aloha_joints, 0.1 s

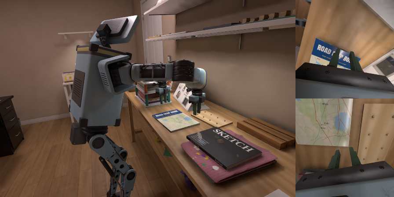R joints 116 65 -117 99 91 -70 -61, 465 -408 89, 0 0 -100, 100 7 0, 30. L joints 97 -3 -92 76 79 -85 -7, 444 -97 89, 1 -1 -100, 100 4 0, 30. Torso joints 471. Base. Camera -344 -1074 535, 52 79 -31, 82 -57 -7
[1.687, -0.061, -1.612, 1.334, 1.383, -1.485, -0.122, 0.28, 2.024, 1.128, -2.040, 1.722, 1.581, -1.222, -1.063, 0.27, 0.471, 0.000, 0.000, 0.000]

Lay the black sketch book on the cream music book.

[1.687, -0.063, -1.612, 1.333, 1.383, -1.486, -0.121, 0.28, 2.024, 1.130, -2.040, 1.723, 1.581, -1.222, -1.065, 0.27, 0.471, -0.001, -0.021, -0.020]
